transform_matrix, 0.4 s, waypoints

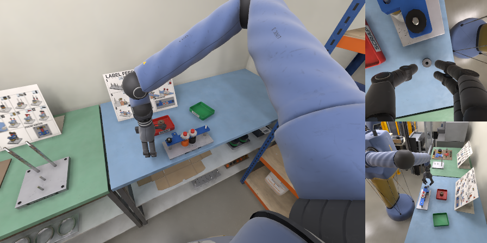R 600 -19 64, 0 0 -100, -98 22 0, 39, tips 0 -32 176, 15 30 177, -15 30 178. Base. Camera 135 -30 674, 68 -23 -70, -32 -95 0
matrix: -0.221 -0.975 -0.002 0.600 -0.975 0.221 0.002 -0.019 -0.001 0.002 -1.000 0.064; gripper: 0.039; thumb: 0.000 -0.032 0.176; index: 0.015 0.030 0.177; middle: -0.015 0.030 0.178
base: 0.000 0.000 0.000

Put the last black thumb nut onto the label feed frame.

matrix: -0.221 -0.975 -0.001 0.600 -0.975 0.221 0.002 -0.019 -0.002 0.002 -1.000 0.020; gripper: 0.040; thumb: 0.000 -0.031 0.176; index: 0.015 0.031 0.178
